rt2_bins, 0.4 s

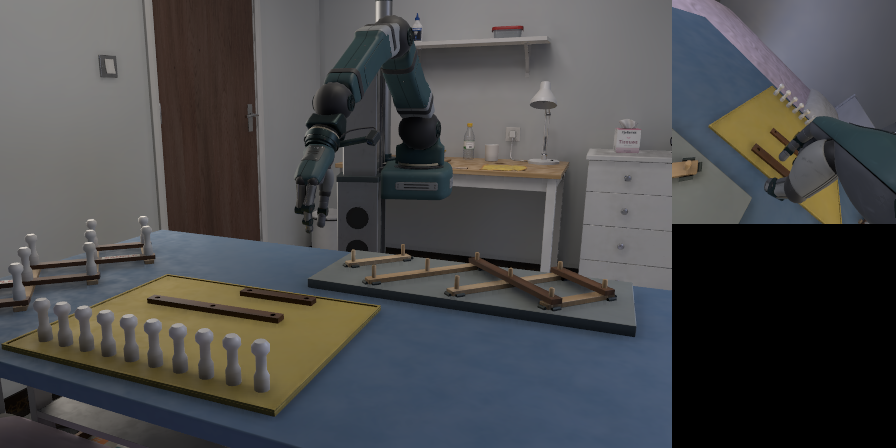R -103 -679 907, 0 -1 -100, -26 -97 1, 17, tips 15 24 125, 15 70 125, 6 43 74. Base. Camera 100 -1651 1127, -16 96 -22, 99 17 -1

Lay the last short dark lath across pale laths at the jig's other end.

0 127 128 128 128 128 128 208 128 128 128 128 128 128 128 128 128 96 127 136
